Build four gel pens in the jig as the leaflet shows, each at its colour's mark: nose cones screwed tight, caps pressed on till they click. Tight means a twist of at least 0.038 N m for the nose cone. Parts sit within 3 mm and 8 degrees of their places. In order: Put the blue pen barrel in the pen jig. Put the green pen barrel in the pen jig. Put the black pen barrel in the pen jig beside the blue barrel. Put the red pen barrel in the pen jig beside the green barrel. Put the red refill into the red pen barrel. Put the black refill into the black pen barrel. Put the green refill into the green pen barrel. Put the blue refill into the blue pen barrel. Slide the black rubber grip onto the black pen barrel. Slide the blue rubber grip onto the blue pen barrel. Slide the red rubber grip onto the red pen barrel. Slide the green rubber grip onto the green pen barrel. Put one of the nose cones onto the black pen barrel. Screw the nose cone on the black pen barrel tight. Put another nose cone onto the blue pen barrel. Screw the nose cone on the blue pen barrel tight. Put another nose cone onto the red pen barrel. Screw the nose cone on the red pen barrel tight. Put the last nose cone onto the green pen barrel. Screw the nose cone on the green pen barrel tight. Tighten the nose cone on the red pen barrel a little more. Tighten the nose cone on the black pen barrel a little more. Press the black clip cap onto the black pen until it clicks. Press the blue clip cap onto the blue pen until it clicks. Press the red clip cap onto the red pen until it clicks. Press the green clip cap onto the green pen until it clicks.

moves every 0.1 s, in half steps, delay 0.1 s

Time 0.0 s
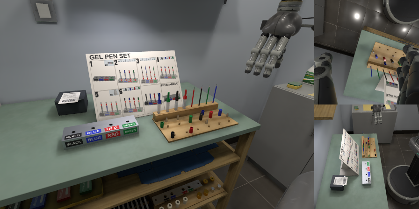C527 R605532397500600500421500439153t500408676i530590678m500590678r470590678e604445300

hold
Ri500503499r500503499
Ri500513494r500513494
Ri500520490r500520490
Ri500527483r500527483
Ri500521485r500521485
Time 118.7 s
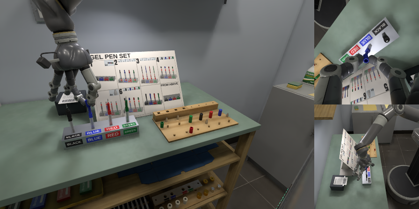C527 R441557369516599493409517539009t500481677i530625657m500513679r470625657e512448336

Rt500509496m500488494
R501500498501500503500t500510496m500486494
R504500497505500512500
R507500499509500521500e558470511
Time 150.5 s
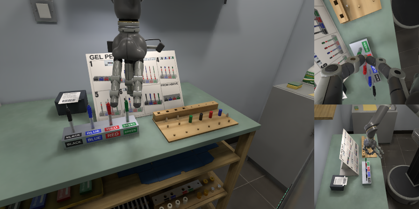C527 R477549373500600501503501400001t500484676i530625657m500508676r470625657e561435339

R403494476504474502500e430518511
R402496478504476502500e427520508
R402496478502480501500e425522504
R401500477502482501500e422524500
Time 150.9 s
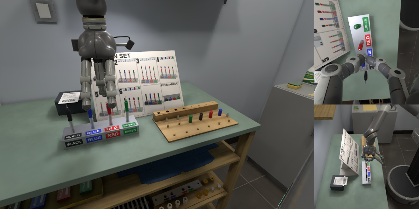C527 R455548368500600503522503402001t500484676i530625657m500508676r470625657e545439341

R402502478502484501500e423526499
R410504480502490501500e427528496
R423508482
R446510486
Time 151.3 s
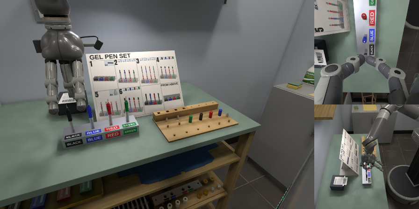C527 R434549363500600503531503405001t500484676i530625657m500508676r470625657e527445341

R470510492
R489506499
R497502501
hold
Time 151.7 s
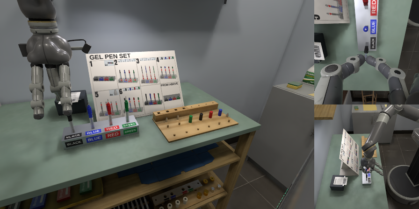C527 R428550362499600503531503405001t500484676i530625657m500508676r470625657e520448340

hold
R500504500498500499500
R503510499496500498500
R501514498
R500516500
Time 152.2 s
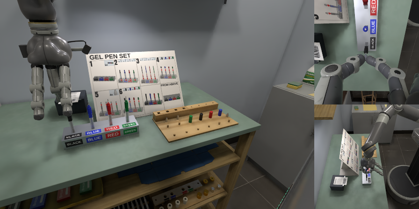C527 R428552362500600502531502405001t500484676i530625657m500508676r470625657e519449340

R500516500
R500514500
R500512500
R500508500
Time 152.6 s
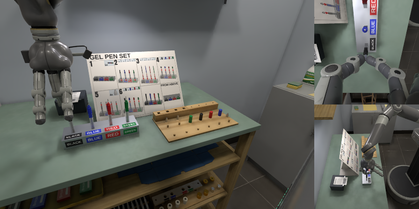C527 R428555362500600502531502405001t500484676i530625657m500508676r470625657e519451341

R500506500
R500506500
hold
hold
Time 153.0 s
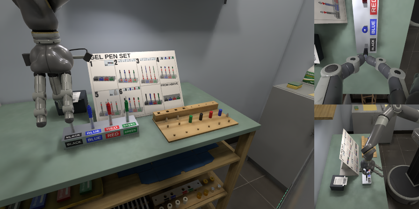C527 R428557362500600502531502405001t500484676i530625657m500508676r470625657e518452341

hold
hold
R500500500500526500500
R500500500500556500500
R498500499500580500500e478474478
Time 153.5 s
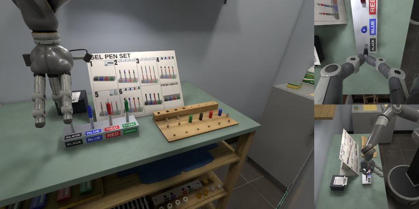C527 R428557362500600502523502403001t500484676i530625657m500508676r470625657e518452341

R498500499500596500500e462456461
R496500500500602500500
R497500501500602500500
R501500503500600500500
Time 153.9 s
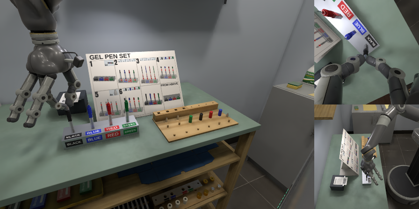C527 R427557361501600502455502411001t500484676i530625657m500508676r470625657e512445335

R501500503500598500500
R497500501500598500500
R499500502500598500500
R501500503500598500500
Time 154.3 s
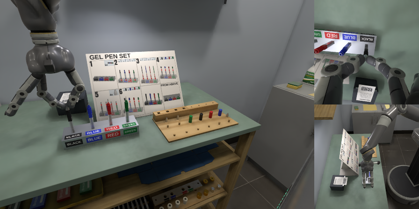C527 R427557362502600500406502467001t500484676i530625657m500508676r470625657e509443332

R501500503500598500500
R501500503500600500500e495494493
R501500503500600500500
R504500502500598500500
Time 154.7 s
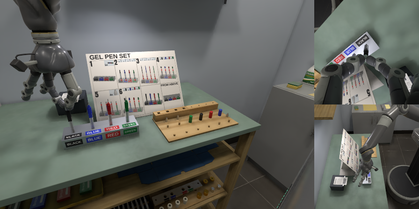C527 R427557363502600499410502543001t500484676i530625657m500508676r470625657e506442329

R503500499502598501500
R503500499502600501500
R502500501500600500500
R504500502499598502500e492490489
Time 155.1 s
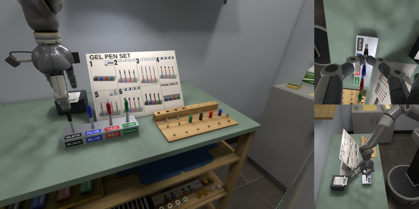C527 R428557363500600499465501594001t500484676i530625657m500508676r470625657e504439326

R503500499500600500500
R503500499500600500500
R502500496500600500500
R504500497500604500500e487488479
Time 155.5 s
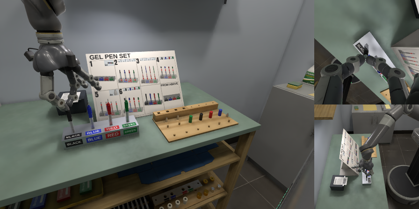C527 R428557363499600498540502591001t500484676i530625657m500508676r470625657e502436322

R501500498500604500500
R501500498502604501500
R500500496503604499500
R500500496500604500500e478494474
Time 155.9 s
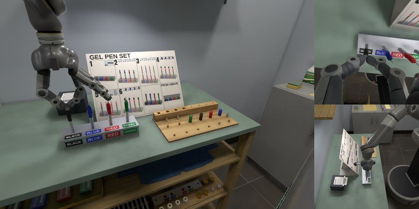C527 R429557363498600500594502534001t500484676i530625657m500508676r470625657e498433316

R499502497500604500500
R502502501500598500500
R499500497500582500500
R498500499500568500500e485502482
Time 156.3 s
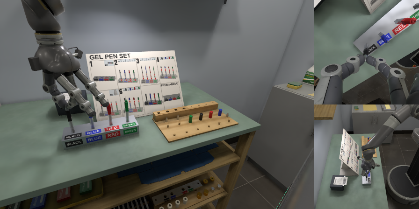C527 R429557362498600501594502465001t500484676i530625657m500508676r470625657e493432309

R500502500501562498500e477504476
R501502498501554498500e456510451
R499502497500546500500e442518431
R496502498500540500500e438526429
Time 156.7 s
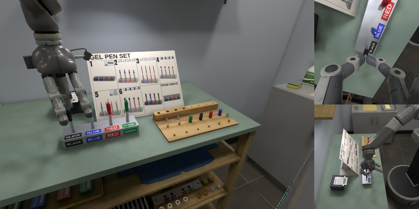C527 R429557362500600502559502419001t500484676i530625657m500508676r470625657e487433302

R497500501500524500500e461520455
R499500502500508500500
hold
hold
